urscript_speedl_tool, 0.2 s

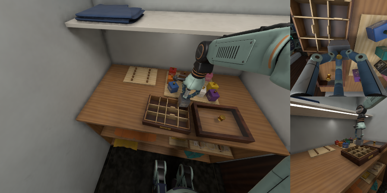R 233 423 342, 0 100 0, 65 0 76, 8, tips 0 -11 146, 12 7 146, -9 6 146. Base. Camera 560, 0 78 62, 100 0 0

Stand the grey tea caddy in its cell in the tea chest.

speedl(in_tool([-0.014, -0.001, -0.003, 0.00, 0.00, 0.13]), a=5)
rq_move(255)
set_thumb([0.000, 0.000, 0.000])
set_index([0.000, 0.000, 0.000])
set_middle([0.000, 0.000, 0.000])
set_base([0.000, 0.000, 0.00])
